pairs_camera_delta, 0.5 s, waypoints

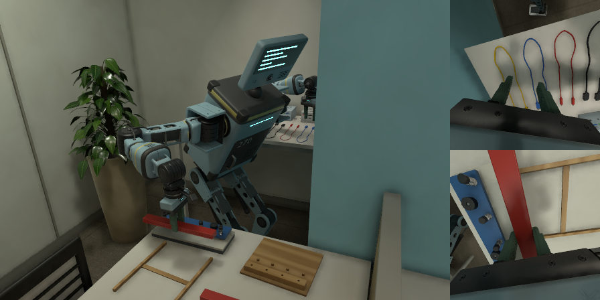R -163 261 1188, 5 92 38, -41 36 -84, 32. L 499 -189 2009, 5 92 39, -61 -28 74, 50. Base. Camera 1547, -5 -92 -38

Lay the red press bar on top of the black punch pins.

R: position x=+27 y=-25 z=+57 rotation rx=+0.0 ry=-0.6 rz=+0.3 grip=-11 | L: position x=+0 y=+0 z=+0
